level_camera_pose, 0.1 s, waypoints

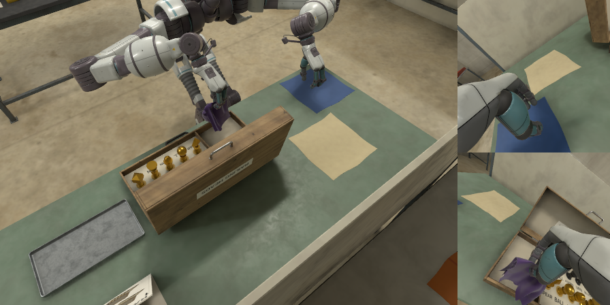R -80 876 942, 0 100 0, 60 0 -80, 0, tips 20 49 151, 30 70 154, 5 68 154. L 342 939 1134, -1 100 0, -59 -1 81, 42, tips 21 -27 153, 30 -89 155, 5 -89 154. Base. Camera 1056, -3 79 61, 100 4 0
R480719485500600500560500420000t500500500i500500500m500500500 L586735534499600500441499581042t500500500i500500500m500500500 B500500500

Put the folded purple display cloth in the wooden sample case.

R480722485500600500561500421000t505520492i500486494m501494497 L586735533500600500442500582041i500501500m500501500
